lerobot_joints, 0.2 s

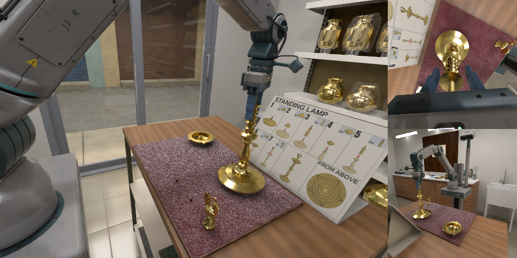R joints 17 36 26 78 -16 69 -106, 642 -11 269, 0 0 -100, -90 -44 0, 53. Torso joints 547. Camera 197 -387 447, 49 77 -40, 85 -52 6
{"j1.pos": 17.1, "j2.pos": 36.3, "j3.pos": 25.6, "j4.pos": 78.1, "j5.pos": -15.7, "j6.pos": 69.3, "j7.pos": -106.3, "grip.pos": 48, "t1.pos": 547.1}

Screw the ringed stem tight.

{"j1.pos": 21.3, "j2.pos": 37.7, "j3.pos": 32.7, "j4.pos": 77.9, "j5.pos": -20.5, "j6.pos": 70.5, "j7.pos": -135.6, "grip.pos": 48, "t1.pos": 547.1}
